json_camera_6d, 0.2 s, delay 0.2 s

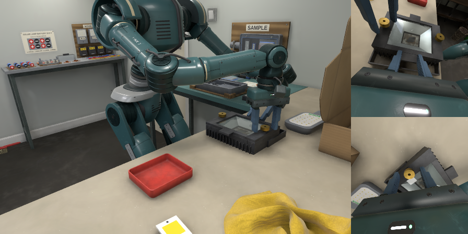R 269 29 738, 4 93 37, -98 11 -17, 54. L 281 -2 850, -60 75 -27, -65 -26 72, 39. Base. Camera 375, -3 -93 -37
{"right": {"position": [0.269, 0.029, 0.738], "rotation": [0.198, 0.353, -0.915, -0.980, 0.108, -0.170], "gripper": 0.054}, "left": {"position": [0.281, -0.002, 0.850], "rotation": [-0.466, -0.609, -0.642, -0.646, -0.262, 0.717], "gripper": 0.039}, "base": [0.000, 0.000, 0.000]}

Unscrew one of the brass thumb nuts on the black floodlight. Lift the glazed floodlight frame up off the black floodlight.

{"right": {"position": [0.270, 0.028, 0.738], "rotation": [-0.697, 0.282, -0.659, -0.716, -0.232, 0.659], "gripper": 0.014}, "left": {"position": [0.281, -0.002, 0.850], "rotation": [-0.466, -0.609, -0.642, -0.647, -0.261, 0.717], "gripper": 0.000}, "base": [0.000, 0.000, 0.000]}
